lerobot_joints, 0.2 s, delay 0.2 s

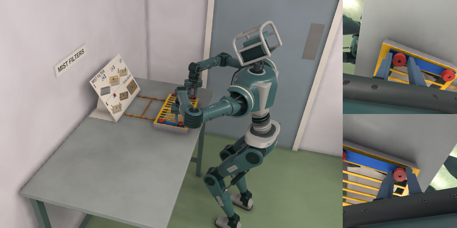R joints 82 18 -81 98 -97 98 121, 426 -21 64, 1 -1 -100, -67 -74 0, 26. L joints 114 73 -116 129 -86 84 167, 340 292 68, -1 1 -100, 92 39 -1, 33. Torso joints 358. Base. Camera -371 1617 1171, 41 -71 -57, -86 -52 2
{"right_j1.pos": 82.3, "right_j2.pos": 18.2, "right_j3.pos": -81.1, "right_j4.pos": 98.2, "right_j5.pos": -96.9, "right_j6.pos": 97.9, "right_j7.pos": 121.2, "right_grip.pos": 23, "left_j1.pos": 113.5, "left_j2.pos": 73.0, "left_j3.pos": -115.6, "left_j4.pos": 129.0, "left_j5.pos": -86.4, "left_j6.pos": 84.3, "left_j7.pos": 167.4, "left_grip.pos": 30, "t1.pos": 358.4, "forward.pos": 0.0, "left.pos": 0.0, "turn_left.pos": 0.0}

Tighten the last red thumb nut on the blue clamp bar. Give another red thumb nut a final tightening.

{"right_j1.pos": 82.1, "right_j2.pos": 18.2, "right_j3.pos": -81.2, "right_j4.pos": 98.2, "right_j5.pos": -96.9, "right_j6.pos": 97.8, "right_j7.pos": 121.2, "right_grip.pos": 14, "left_j1.pos": 113.5, "left_j2.pos": 73.3, "left_j3.pos": -115.8, "left_j4.pos": 129.0, "left_j5.pos": -86.4, "left_j6.pos": 84.1, "left_j7.pos": 144.1, "left_grip.pos": 14, "t1.pos": 359.8, "forward.pos": 0.0, "left.pos": 0.0, "turn_left.pos": 0.0}
